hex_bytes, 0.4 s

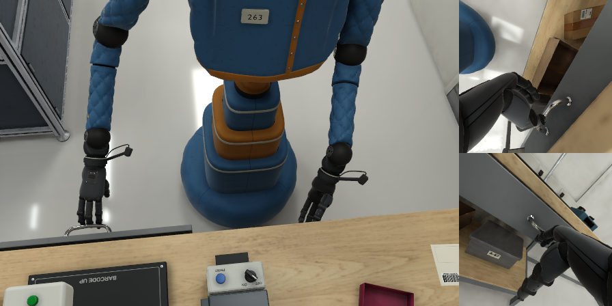R -332 1198 410, -3 93 -36, -9 -36 -93, 96, tips 17 -13 122, 29 106 123, 6 106 125, -18 107 121. L 297 1156 358, -43 14 -89, -6 -99 -13, 34, tips 17 -21 124, 26 -72 125, 6 -72 125, -15 -72 121. Camera 1208, 4 89 45, 100 -5 0

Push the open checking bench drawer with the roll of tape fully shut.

8A3AE09447AE80680E0008008008008008008008008008008008008008047FC803800800800A6C800800800800800800800800800800800800
